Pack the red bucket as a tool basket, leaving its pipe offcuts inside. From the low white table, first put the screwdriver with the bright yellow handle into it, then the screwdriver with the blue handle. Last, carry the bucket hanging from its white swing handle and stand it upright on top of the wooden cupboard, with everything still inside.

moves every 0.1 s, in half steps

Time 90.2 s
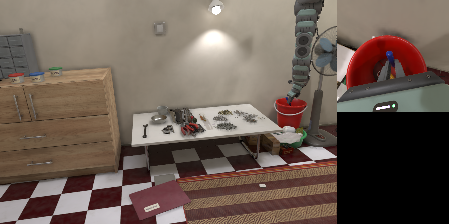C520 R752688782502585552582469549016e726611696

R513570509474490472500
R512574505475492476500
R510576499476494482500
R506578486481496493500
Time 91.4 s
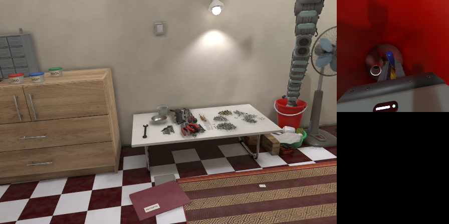C520 R756720780513594530573470562016e732611722

hold
hold
hold
R502498501502500499515
R507496502
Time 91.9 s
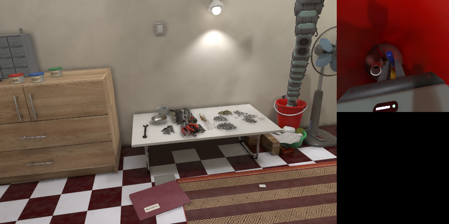C520 R756720780513594531573470562016e732611721

R507478502
R502458501
R498440499
R499426498503498497500
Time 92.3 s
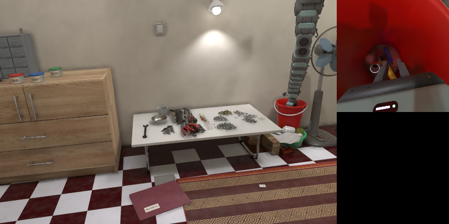C520 R756712780513594531573470562031e729611715

R502414501505498495504
R497404497509498494500
R486400487513496494513
R469404471521490492500e468498397
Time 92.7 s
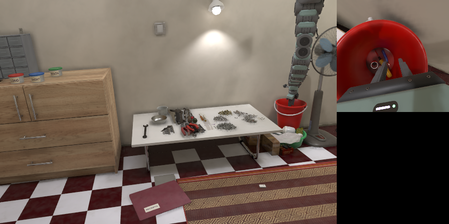C520 R755692779516591537570463561043e723610702

R455412456529486492519e463498373
R443422443531484493500e459496358
R438426440533484493522e462490355
R434428441535484492500
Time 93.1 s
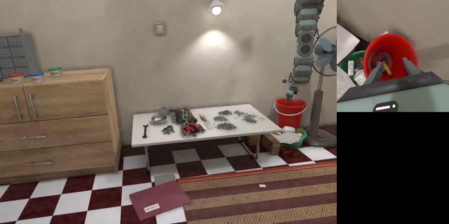C520 R745675769516581557561447558071e715609675

R436434439535486490520
R443460443531492483500
R456492452525500477511
R472524464516508475500
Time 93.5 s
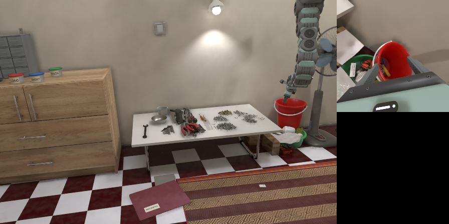C520 R733666758521565573551429549098e701606652

R483546476507514473504
R492554486503518474500
R491558488499518475508
R494558487499518475500
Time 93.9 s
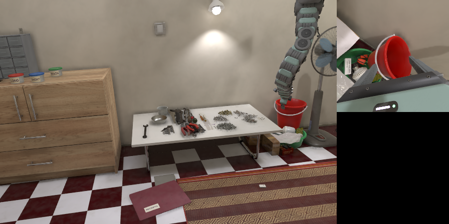C520 R731676753541557571542419541110e677606660

R495554491500518477500
R498546492499516482500e462512558
R500534494498512486500e484514540
R506520490498506492500e493508521
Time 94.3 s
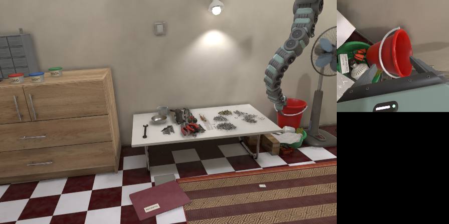C520 R730686752556550565534414537110e667608673

R500508494499502498500e498502507
hold
hold
R502500499
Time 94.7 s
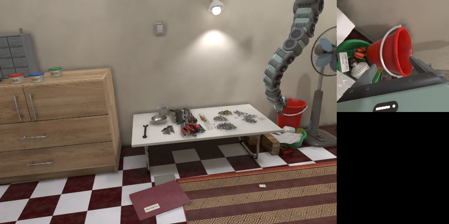C520 R730687751558550565533413537110e667608674

hold
R501502502
R509510510
R520518519
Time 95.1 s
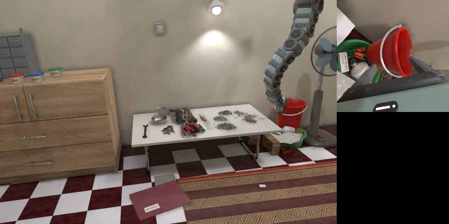C520 R731688752557550565533413537110e668609674

R526522528
R526524528
R524524529
R526524528
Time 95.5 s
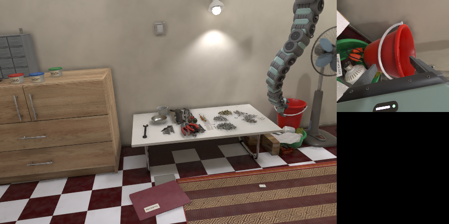C520 R736693758558550565533413537110e675613681

R522520527
R521512523
R509502512
R501492502
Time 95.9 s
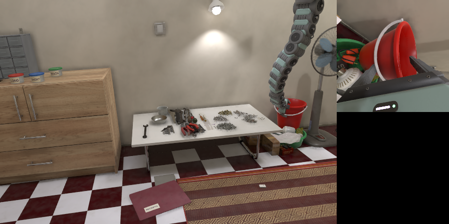C520 R741695762558550565533413537110e680615685

R495482497
R498478499
R499478498
R497480497
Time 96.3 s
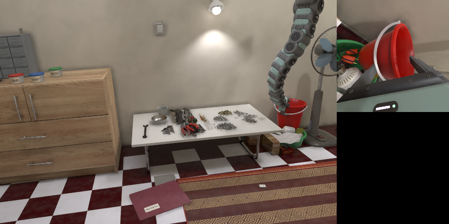C520 R740691762557550565534414537110e677612683

R495478495
R496476495
R496476495
R495478495
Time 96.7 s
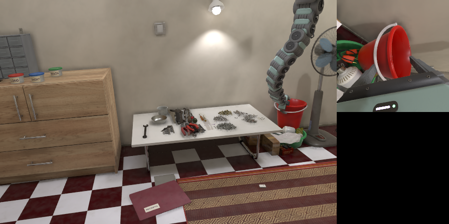C520 R739687761557550565533414538110e674610681

R496478495
R497478497
R498478499
R499476498
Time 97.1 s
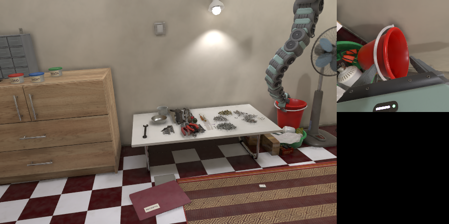C520 R738682760557551565534414538110e671607679

R500476500
R500478500
R498480501
R500478500
